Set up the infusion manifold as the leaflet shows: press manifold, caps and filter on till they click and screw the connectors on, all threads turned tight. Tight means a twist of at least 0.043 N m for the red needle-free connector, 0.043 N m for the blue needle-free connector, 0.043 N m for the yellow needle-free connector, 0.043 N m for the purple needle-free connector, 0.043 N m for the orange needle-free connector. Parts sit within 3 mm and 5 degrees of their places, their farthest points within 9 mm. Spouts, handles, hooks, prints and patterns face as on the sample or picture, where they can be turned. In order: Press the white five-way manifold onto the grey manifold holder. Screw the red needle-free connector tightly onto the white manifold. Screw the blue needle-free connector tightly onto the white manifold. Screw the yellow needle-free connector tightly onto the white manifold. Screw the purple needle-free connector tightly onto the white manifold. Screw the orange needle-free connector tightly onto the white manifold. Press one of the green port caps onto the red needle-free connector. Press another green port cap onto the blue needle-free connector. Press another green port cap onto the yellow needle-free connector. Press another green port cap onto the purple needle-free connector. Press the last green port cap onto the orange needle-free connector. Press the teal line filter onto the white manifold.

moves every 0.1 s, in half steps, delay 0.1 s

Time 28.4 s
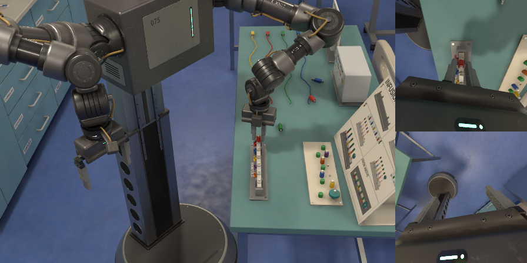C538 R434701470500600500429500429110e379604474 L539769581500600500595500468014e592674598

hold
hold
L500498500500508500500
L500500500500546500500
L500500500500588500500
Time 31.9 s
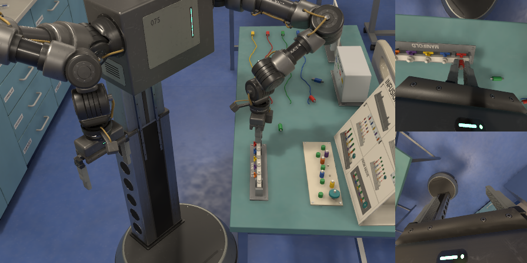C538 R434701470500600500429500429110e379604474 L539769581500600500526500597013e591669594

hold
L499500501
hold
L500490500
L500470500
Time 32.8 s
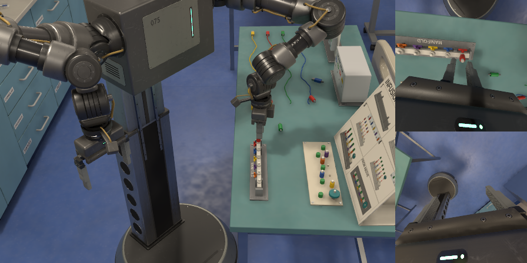C538 R434701470500600500429500429110e379604474 L541762579500600500520500598025e592663595

L575490445500400500500e518472530
L579498444500392500500
L578500443500392500500
L578500443499392499500
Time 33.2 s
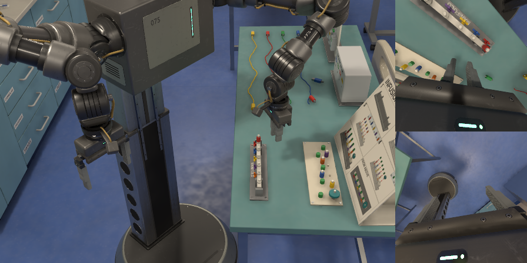C538 R434701470500600500429500429110e379604474 L557759568500600500452499588025e596657601

L579500441499390499500
L579502444499392499500
L576506444500392500500
L576514444500390500500e492518486
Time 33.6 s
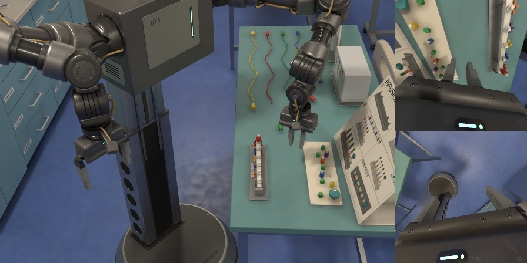C538 R434701470500600500429500429110e379604474 L572760557500600500406500533025e596659602

L572526445499394499500
L568540449499400499500
L552550462499420499500
L532548478499450499500
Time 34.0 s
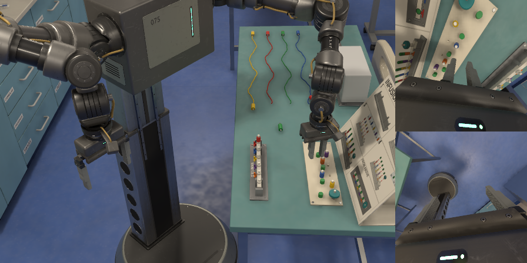C538 R434701470500600500429500429110e379603473 L584764547500600500404500472025e594663599

L512536492499478499500
L503518497
hold
hold
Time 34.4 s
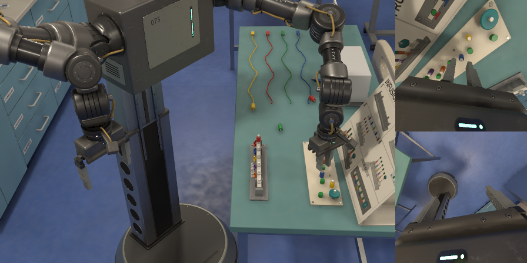C538 R434701470500600500429500429110e379603473 L589771544500600500413500450025e592670596

hold
L500518500
L500536500
L499546501
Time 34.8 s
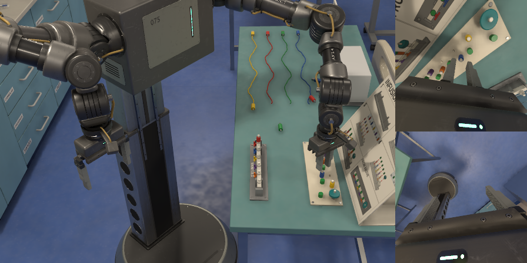C538 R434701470500600500429500429110e379603473 L589772544500600499413500451025e591670596

L499540501
L500526500
L500514500501500499475
hold
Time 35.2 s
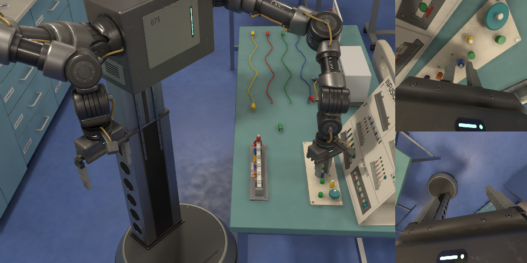C538 R434701470500600500429500429110e379603473 L588780544500600500413500451025e589676594

L499500501500500500500
hold
hold
L500500500
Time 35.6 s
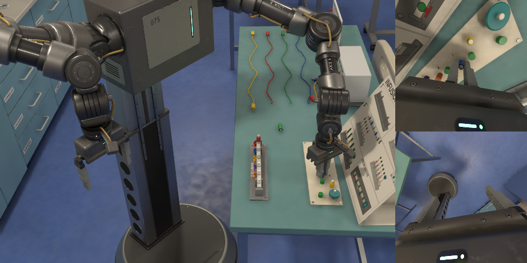C538 R434701470500600500429500429110e379603473 L588780544500600500413500451013e589676594

L500496500
L500476500
L499452501500496500500
L490426507500476500500
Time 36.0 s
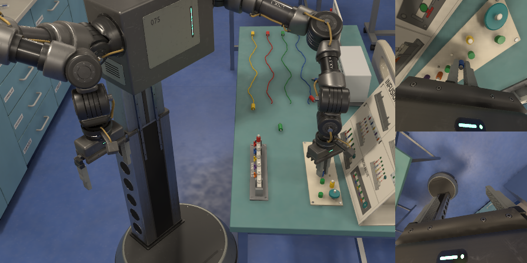C538 R434701470500600500429500429110e379603473 L588776544500600500413500450013e590673595

L476414515501450501500
L456422523501422501500e520466527
L440444532501402501500e516486529
L427470539500392500500e511490520
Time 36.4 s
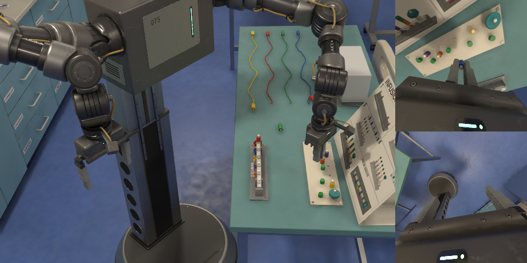C538 R434701470500600500429500429110e379604474 L581762548500600500444500417013e595667601

L421482542500388500500e507484510
L420494543501388501500e501486499
L417498543501388501500e499492493
L417502543501388501500e495504489
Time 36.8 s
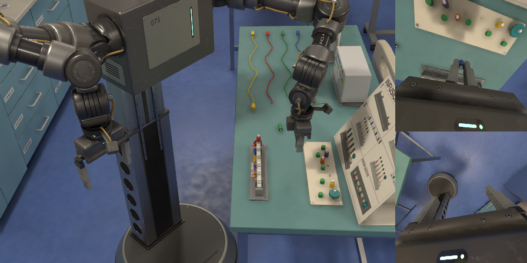C538 R434701470500600500429500429110e379604474 L568759555501600500506500400013e596665603

L417500543500388500500e493498481
L418500544501386501500e491496476
L420502543501388501500e487506471
L421508542501392501500e480508461
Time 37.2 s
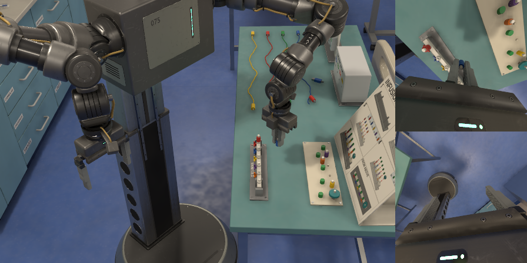C538 R434701470500600500429500429110e379604474 L552759564500600500572500431013e594665599

L424520539500400500500e476518457
L447530528500430500500e478526468
L468536516500460500500e486534485
L490526507
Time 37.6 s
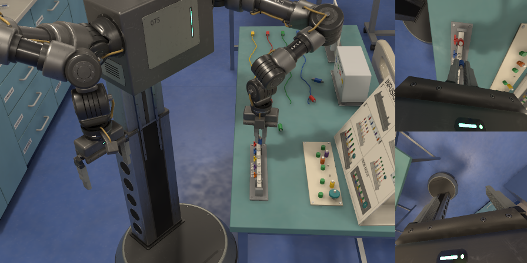C538 R434701470500600500429500429110e379604474 L539764570500600500598500483013e589670592

hold
hold
hold
hold
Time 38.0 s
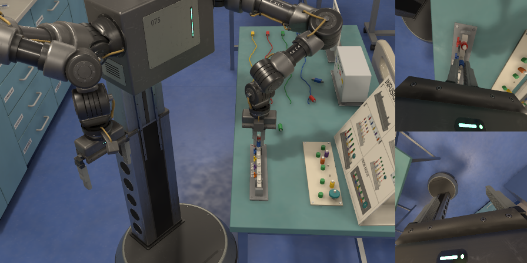C538 R434701470500600500429500429110e379604474 L538766571500600500599500485013e589671592

hold
L500502500
L500506500
L500510500
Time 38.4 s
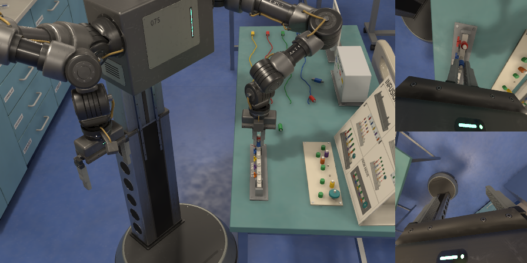C538 R434701470500600500429500429110e379604474 L538766571500600500599500484013e589671592

L500512500
L500510500
L500508500500506500500
L500504500499544501500
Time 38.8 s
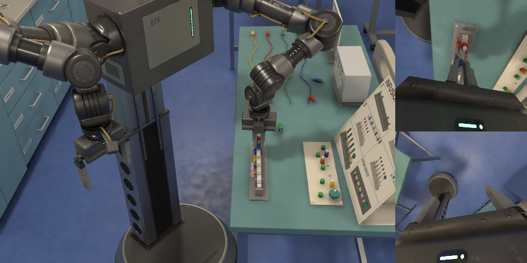C538 R434701470500600500429500429110e379604474 L538768571501600500599499484013e589672592

L500502500500586500500
L500502500500614500500e500490494
L500502500500620500500
L500502500500620500500
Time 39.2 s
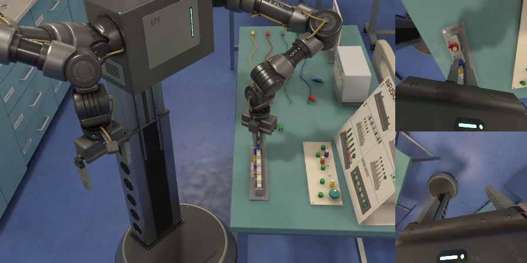C538 R434701470500600500429500429110e379604474 L539768571500600500568500427013e589671591

L500502500500620500500e496488490
L500502500500622500500
L500502500500620500500
L500502500500620500500
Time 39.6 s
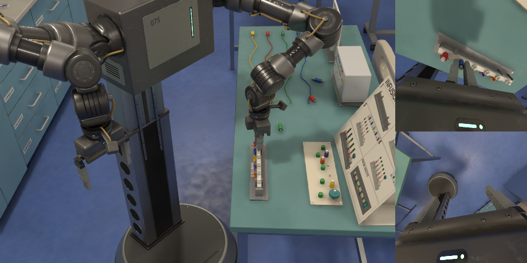C538 R434701470500600500429500429110e379604474 L539768571500600500505500400013e588669590

L500502500500620500500
L500502500500622500500e496488490
L500502500500620500500
L500502500500620500500
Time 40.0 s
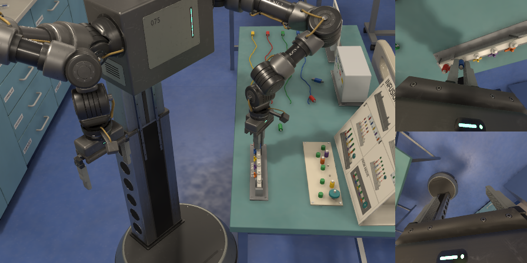C538 R434701470500600500429500429110e379604474 L539768571500600500431500427013e588668589

L500502500500618500500
L500502500500618500500e492490488
L500502500500618500500
L500502500500620500500
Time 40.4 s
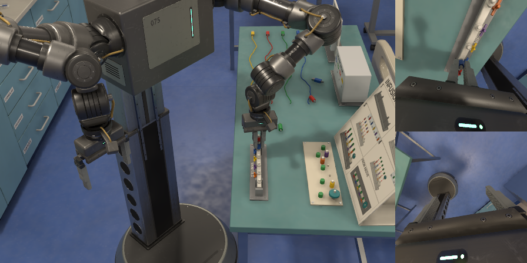C538 R434701470500600500429500429110e379604474 L538768571500600500400500498013e588666588

L500502500500622500500e500512506
L500502500500620500500
L500500500500620500500
L500500500500618500500
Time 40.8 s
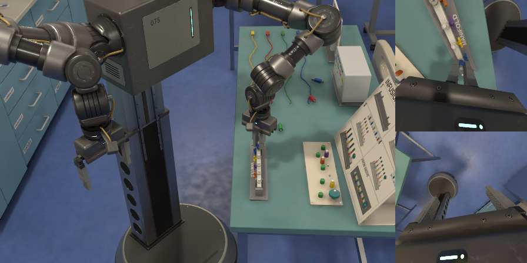C538 R434701470500600500429500429110e379604474 L538769571500600500437500578013e588666588

L500500500500620500500
L500500500500620500500
L500500500500614500500e505510509
L500500500500576500500
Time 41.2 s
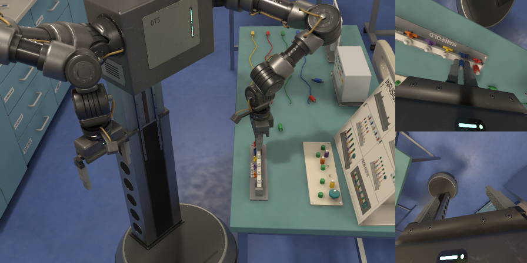C538 R434701470500600500429500429110e379604474 L538769571500600500511500599013e587666587

hold
L500500500500506500500
hold
hold
L500500500500500500510
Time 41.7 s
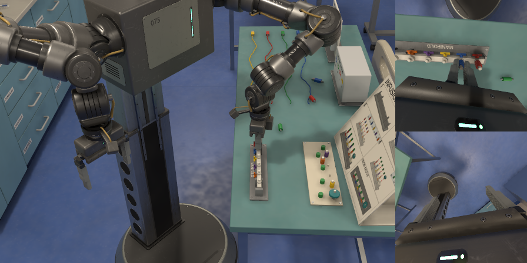C538 R434701470500600500429500429110e379604474 L538769571500600500525500597013e588667588

hold
hold
hold
hold
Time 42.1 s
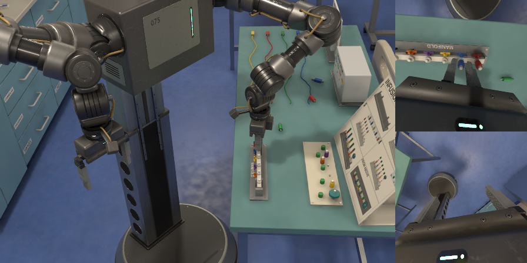C538 R434701470500600500429500429110e379604474 L538769571500600500525500597023e588667588

hold
L500500500500478500500
L500500500500436500500
L500500500500402500500
L501500501500388500500
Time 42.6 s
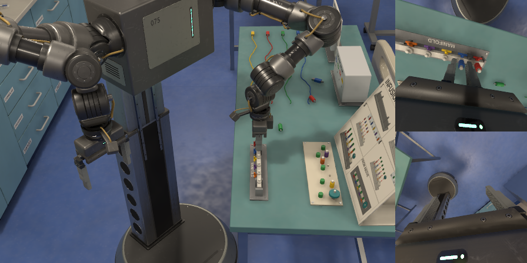C538 R434701470500600500429500429110e379604474 L538769571500600500500500600023e588667588

L501500501500384500500
L500500500499382499500e503508506
L500500500499384499500
L500500500500384500500
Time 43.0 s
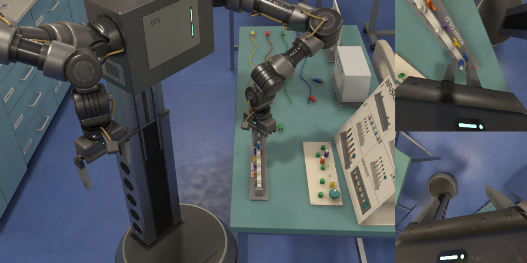C538 R434701470500600500429500429110e379604474 L539769571500600500430500571023e588670590

L499500501500384500500
L500500500500384500500e500506503
L500500500500384500500
L500500500500384500500
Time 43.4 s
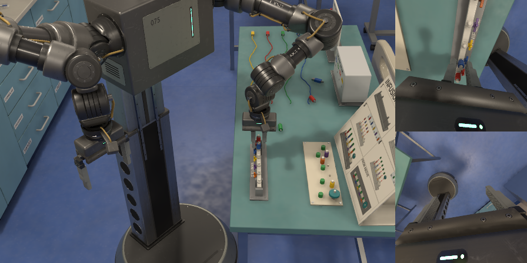C538 R434701470500600500429500429110e379603474 L539769571500600500400500492023e589672592

L499500501500384500500
L500500503500384500500
L500500500500384500500e500506503
L500500500500384500500
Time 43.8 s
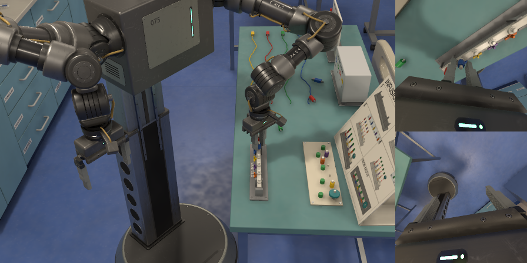C538 R434701470500600500429500429110e379603474 L538769571500600500427500431023e589674593

L500500500500384500500
L501500501500384500500
L500500500500386500500e500506503
L500500500500384500500
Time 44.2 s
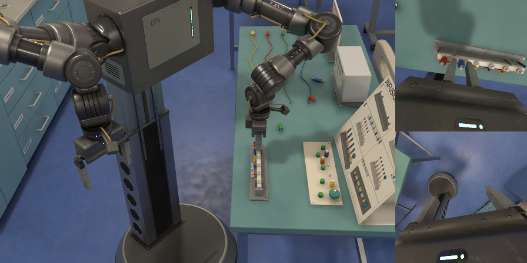C538 R434701470500600500429500429110e379604474 L538769571500600500506500400023e589676594

L500500500500384500500e499486490
L500500500500384500500
L500498500500386500500e499490493
L499500501501384501500
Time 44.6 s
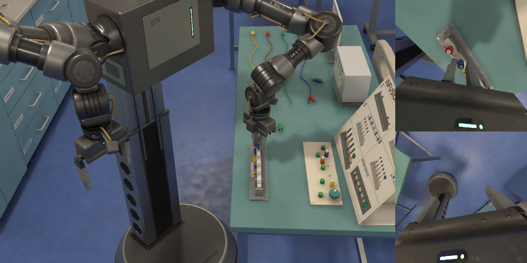C538 R434701470500600500429500429110e379604474 L538769571500600500567500426023e589674593

L500500500500408500500
L500500500500448500500
hold
hold
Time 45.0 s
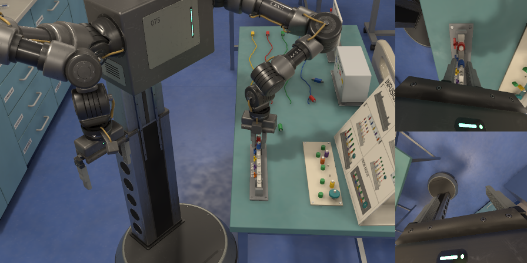C538 R434701470500600500429500429110e379604474 L538769571500600500595500469023e589675594

L500500500500500500477
hold
hold
hold
hold
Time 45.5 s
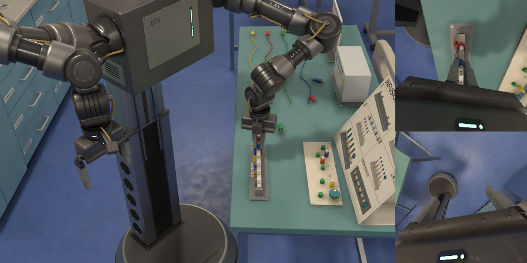C538 R434701470500600500429500429110e379604474 L538769571500600500595500469013e589675594

hold
L500500503500526500500
L500500503500570500500
L500500503500606500500e499488493
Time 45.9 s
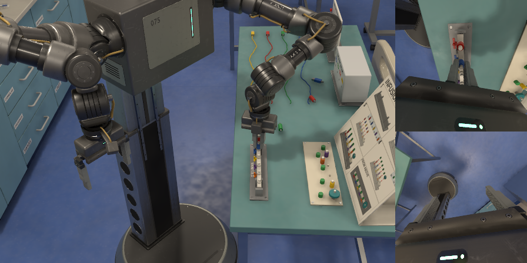C538 R434701470500600500429500429110e379604474 L538769571500600500588500452013e589675594

L499500501500620500500
L501500501500624500500
L501500501500624500500
L500500500500622500500e497488491
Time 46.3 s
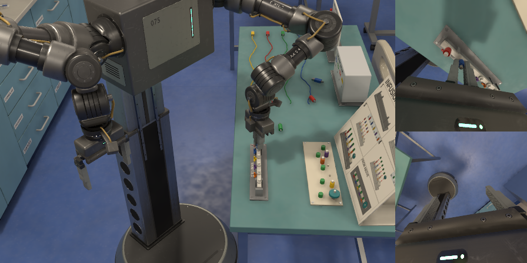C538 R434701470500600500429500429110e379604474 L538769571500600500525500403013e589673593

L500500500500622500500
L500500500500624500500
L500500500500624500500
L500500500500624500500e500488492
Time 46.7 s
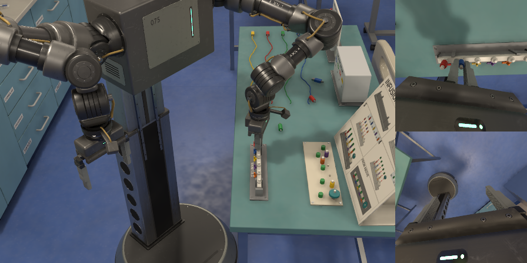C538 R434701470500600500429500429110e379603474 L538769571500600501455500410013e589672591

L500500500499624501500
L500500500499624501500
L500500500499622501500e496488493
L500500500499622501500
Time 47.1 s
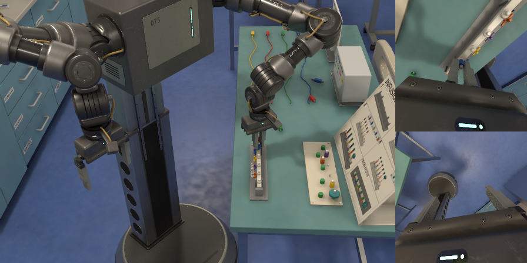C538 R434701470500600500429500429110e379604474 L538769571500600500401500483013e588669589

L500500500500622500500
L499500499500622500500
L499500499500624500500e499490493
L499500499500624500500
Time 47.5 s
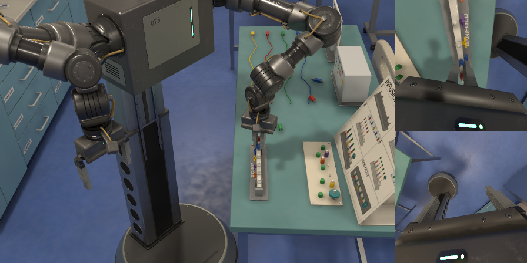C538 R434701470500600500429500429110e379604474 L539769571501600500420500560013e587667588

L499500499501624501500e496486490
L497500500501618501500
L497500500501610501500e504508507
L497500500501596501500
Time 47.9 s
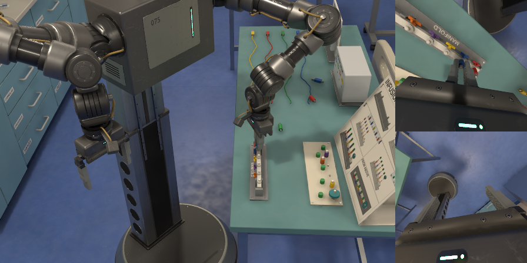C538 R434701470500600500429500429110e379604474 L539769571501600500487500599013e587666587

L497500500501576501500
L499500501500552500500
hold
hold
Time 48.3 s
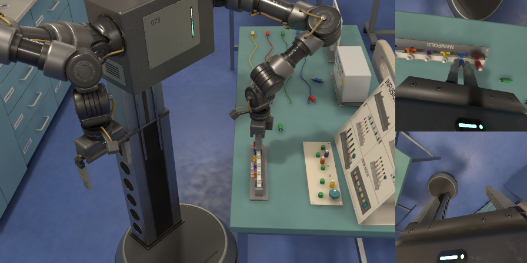C538 R434701470500600500429500429110e379604474 L539769571500600500524500597013e587667587

L499500501501502501500
hold
hold
L499500501500502500512
hold
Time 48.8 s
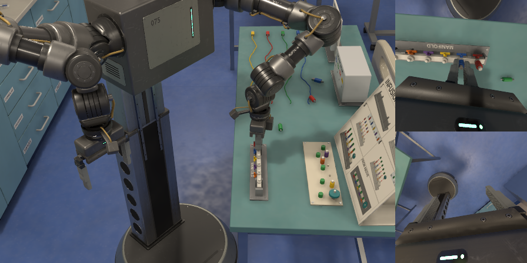C538 R434701470500600500429500429110e379604474 L539769571500600500525500597013e587667588

hold
L500500500
L500496500
L501478499
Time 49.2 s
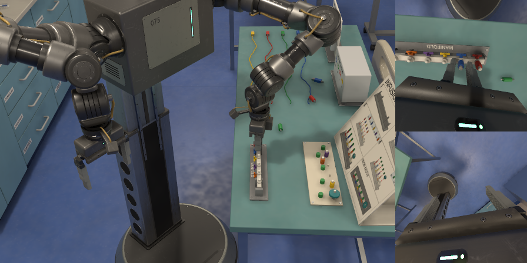C538 R434701470500600500429500429110e379604474 L538769571500600500526500597025e587667588

L506458497500496500500
L525452482500476500500
L546458467500452500500
L571474452500422500500
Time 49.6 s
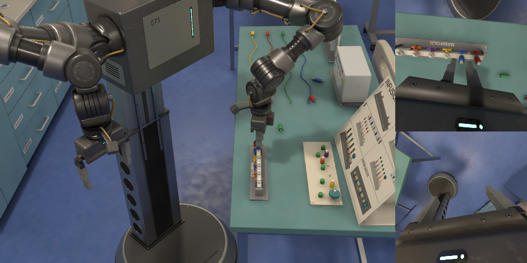C538 R434701470500600500429500429110e379604474 L540763570500600500521500598025e589661588

L582486444500398500500
L586498443500384500500
L587498440500382500500
L587500440500382500500e505504511
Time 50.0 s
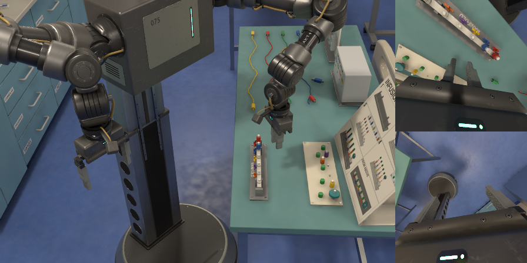C538 R434701470500600500429500429110e379604474 L557759558500600500451500587025e593658595

L584500440500382500500e501508504
L584502443499382499500e499514499
L585504441499382499500e493518487
L587506440499382499500
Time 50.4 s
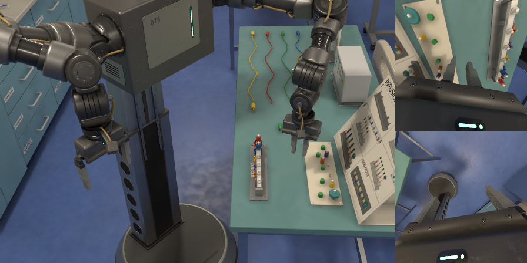C538 R434701470500600500429500429110e379604474 L573760547500600500403499525025e593660595

L585514441499382499500
L579532447501386499500
L569544451501396499500
L548552466499428499500
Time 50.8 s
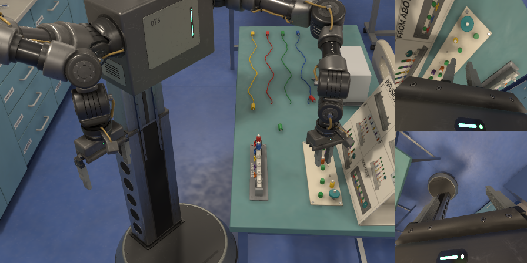C538 R434701470500600500429500429110e379604474 L589764536499600501414500450025e587668588

L527548482499462499500
L510532496499486499500
L501514499
hold
